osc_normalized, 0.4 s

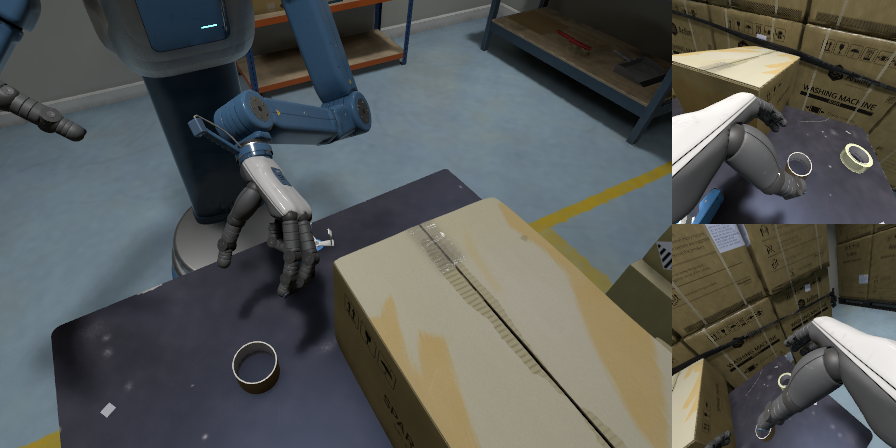R 655 -290 1207, 63 51 -59, 65 -76 4, 136, tips 21 -15 175, 30 148 177, 6 149 178, -18 150 173, -40 147 146. L 734 -56 947, 46 -54 -70, -80 -59 -6, 112, tips 22 0 176, 33 -133 178, 9 -133 178, -14 -57 94, -31 -56 85. Camera 1172 -102 1521, -61 28 -74, 43 90 -1

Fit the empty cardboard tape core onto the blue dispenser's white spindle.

[0.000, -0.001, 0.000, 0.003, 0.003, 0.000, -1.00, 0.000, 0.000, 0.000, 0.000, 0.000, 0.000, 0.000, 0.000, 0.000, 0.000, 0.000, 0.000, 0.000, 0.000, 0.000, 0.151, -0.124, -0.265, 0.038, 0.109, -0.013, -0.64, 0.000, 0.000, 0.000, 0.000, 0.000, 0.000, 0.000, 0.000, 0.000, 0.000, 0.000, 0.000, 0.000, 0.000, 0.000]
